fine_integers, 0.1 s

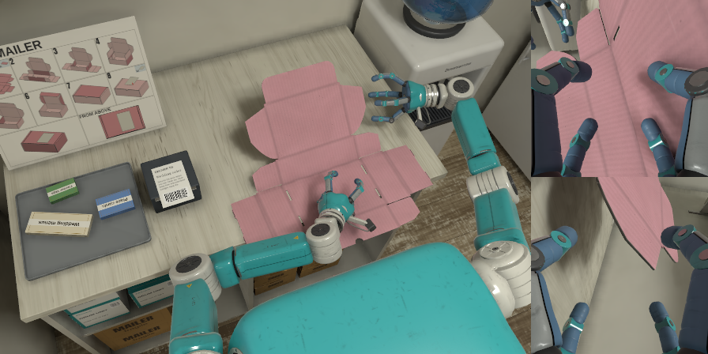R 600 -351 954, 35 93 -11, 60 -13 79, 92, tips 0 -53 123, 53 0 124, 0 52 124, -53 0 123. L 405 -170 899, 70 -61 -38, -66 -35 -66, 66, tips 0 40 123, 39 0 123, 0 -39 123, -40 0 123. Base. Camera -70 240 1901, 48 -20 -85, -35 -94 2
60004,-35141,95383,-10728,-19278,-19479,9176,0,-5301,12315,5263,0,12354,0,5214,12357,-5320,0,12329,40548,-17036,89858,-18681,17663,-17261,6606,0,4009,12319,3936,0,12304,0,-3938,12304,-3956,0,12326,0,0,0

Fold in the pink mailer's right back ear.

56684,-34602,95418,-11968,-19318,-17611,9229,0,-5323,12313,5292,0,12353,0,5247,12356,-5289,0,12331,40591,-16919,88918,-18857,17668,-17198,7173,0,4517,12419,3966,0,12308,0,-3967,12308,-5601,0,12227,-11,0,-5
